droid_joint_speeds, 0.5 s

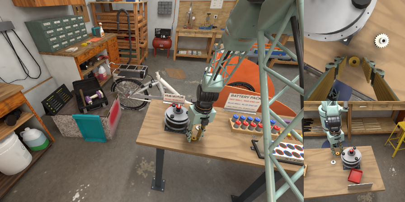R joints -16 40 118 0 21 -15, 674 191 25, 0 0 -100, 52 -85 0, 52. Torso joints 148. Base. Camera 61 241 732, 74 29 -60, 36 -93 0

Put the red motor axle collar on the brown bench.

[0.00, -0.14, -0.03, -0.01, 0.17, 0.01, 0.73, 0.000, 0.000, 0.000, 0.000]
